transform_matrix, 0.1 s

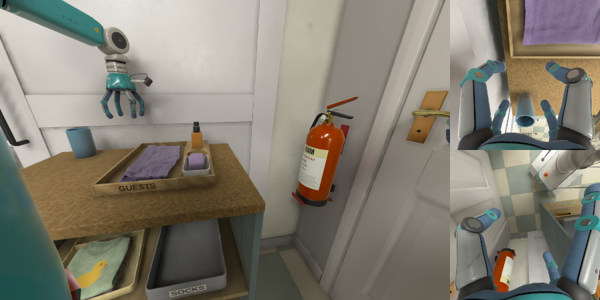R 433 -71 170, 0 -1 -100, 0 100 -1, 98, tips 0 -56 123, 96 0 108, 0 56 123, -96 0 108. L 303 686 147, -2 0 -100, 13 -99 0, 85, tips 0 49 123, 49 0 123, 0 -49 123, -49 0 123. Base. Head 43 20. Camera 145 64 209, 69 64 -34, 68 -73 0
right matrix: -1.000 -0.004 -0.005 0.433 -0.004 1.000 -0.011 -0.071 0.005 -0.011 -1.000 0.170; gripper: 0.098; thumb: 0.000 -0.056 0.123; index: 0.096 0.000 0.108; middle: 0.000 0.056 0.123; ring: -0.096 0.000 0.108
left matrix: 0.991 0.135 -0.017 0.303 0.135 -0.991 -0.003 0.686 -0.017 0.001 -1.000 0.147; gripper: 0.085; thumb: 0.000 0.049 0.123; index: 0.049 0.000 0.123; middle: 0.000 -0.049 0.123; ring: -0.049 0.000 0.123
base: 0.000 0.000 0.000
head: 0.752 0.349

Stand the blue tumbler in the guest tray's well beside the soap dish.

right matrix: -1.000 -0.004 -0.004 0.433 -0.004 1.000 -0.011 -0.071 0.004 -0.011 -1.000 0.170; gripper: 0.099; index: 0.097 0.000 0.108; ring: -0.097 0.000 0.108
left matrix: 0.991 0.135 -0.014 0.258 0.135 -0.991 -0.002 0.719 -0.014 0.000 -1.000 0.145
